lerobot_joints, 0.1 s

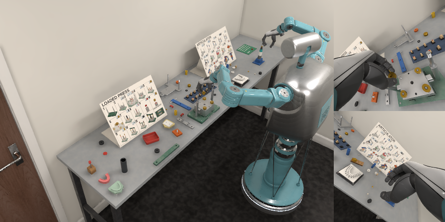R joints 130 81 -91 124 86 -86 43, 432 -350 297, 0 0 -100, 100 0 0, 29, tips 15 25 124, 23 69 125, 7 69 125. L joints 127 60 -117 117 66 -72 78, 523 302 186, 0 -1 -100, -96 -30 0, 16, tips 15 -32 124, 24 -62 125, 6 -63 125. Torso joints 287. Base. Camera -367 1674 1388, 51 -57 -64, -75 -66 0
{"right_j1.pos": 130.4, "right_j2.pos": 80.9, "right_j3.pos": -90.9, "right_j4.pos": 123.7, "right_j5.pos": 86.2, "right_j6.pos": -85.6, "right_j7.pos": 42.9, "right_grip.pos": 30, "right_thumb_x.pos": 14.9, "right_thumb_y.pos": 24.6, "right_thumb_z.pos": 124.2, "right_index_x.pos": 23.4, "right_index_y.pos": 68.9, "right_index_z.pos": 125.1, "right_middle_x.pos": 6.6, "right_middle_y.pos": 68.7, "right_middle_z.pos": 125.4, "left_j1.pos": 127.3, "left_j2.pos": 60.1, "left_j3.pos": -116.6, "left_j4.pos": 116.6, "left_j5.pos": 66.2, "left_j6.pos": -72.1, "left_j7.pos": 77.8, "left_grip.pos": 16, "left_thumb_x.pos": 15.3, "left_thumb_y.pos": -32.1, "left_thumb_z.pos": 124.3, "left_index_x.pos": 23.5, "left_index_y.pos": -62.1, "left_index_z.pos": 125.3, "left_middle_x.pos": 6.1, "left_middle_y.pos": -63.4, "left_middle_z.pos": 124.9, "t1.pos": 287.2, "forward.pos": 0.0, "left.pos": 0.0, "turn_left.pos": 0.0}

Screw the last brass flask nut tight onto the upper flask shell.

{"right_j1.pos": 130.4, "right_j2.pos": 80.9, "right_j3.pos": -90.9, "right_j4.pos": 123.7, "right_j5.pos": 86.2, "right_j6.pos": -85.7, "right_j7.pos": 42.9, "right_grip.pos": 30, "right_thumb_x.pos": 15.0, "right_thumb_y.pos": 25.4, "right_thumb_z.pos": 124.5, "right_index_x.pos": 23.4, "right_index_y.pos": 68.9, "right_index_z.pos": 125.0, "right_middle_x.pos": 6.6, "right_middle_y.pos": 68.8, "right_middle_z.pos": 125.4, "left_j1.pos": 120.7, "left_j2.pos": 57.2, "left_j3.pos": -118.1, "left_j4.pos": 111.2, "left_j5.pos": 60.4, "left_j6.pos": -71.4, "left_j7.pos": 86.0, "left_grip.pos": 1, "left_thumb_x.pos": 16.3, "left_thumb_y.pos": -45.1, "left_thumb_z.pos": 120.3, "left_index_x.pos": 22.7, "left_index_y.pos": -55.5, "left_index_z.pos": 123.4, "left_middle_x.pos": 6.0, "left_middle_y.pos": -57.8, "left_middle_z.pos": 122.8, "t1.pos": 287.2, "forward.pos": 0.0, "left.pos": 0.2, "turn_left.pos": 0.0}
